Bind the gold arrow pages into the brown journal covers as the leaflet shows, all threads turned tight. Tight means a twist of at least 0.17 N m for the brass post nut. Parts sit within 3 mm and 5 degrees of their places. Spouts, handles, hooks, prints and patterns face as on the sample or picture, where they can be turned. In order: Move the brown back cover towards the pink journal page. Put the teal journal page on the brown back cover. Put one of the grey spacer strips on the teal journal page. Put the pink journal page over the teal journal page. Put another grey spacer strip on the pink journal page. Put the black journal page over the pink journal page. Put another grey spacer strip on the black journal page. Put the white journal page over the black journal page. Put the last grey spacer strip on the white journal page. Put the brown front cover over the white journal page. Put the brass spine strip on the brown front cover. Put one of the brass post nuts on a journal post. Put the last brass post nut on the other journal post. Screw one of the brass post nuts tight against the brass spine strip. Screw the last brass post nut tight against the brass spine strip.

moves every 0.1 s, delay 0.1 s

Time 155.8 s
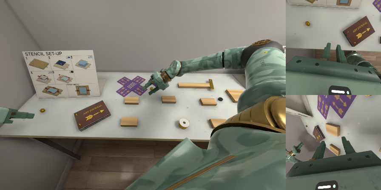C548 R514612363428569492568572509053e600540325 L384595308509588547598500481019e377556211 E466547

R555503513503507488500e527502477
R555503513503507488500
R555503513502507488500
R555504513502507488496
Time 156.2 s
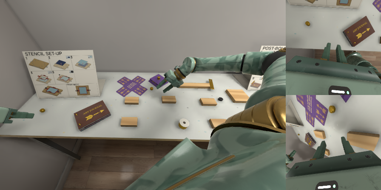C548 R537613368440580501580560503050e610541315 L384595308509588547598500481019e377556211 E466547

R555503514502506488500
R555502514502506488500
R556503513502507488500
R556503513502507488497
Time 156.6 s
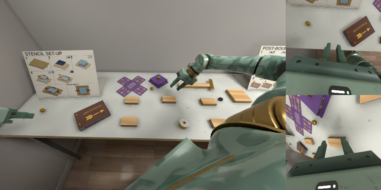C548 R560615373455589509589546496046e616542308 L384595308509588547598500481019e377556211 E466547

R556502513503507488500
R556502513503507487500
R556502513502507487500
R556502513502507488497
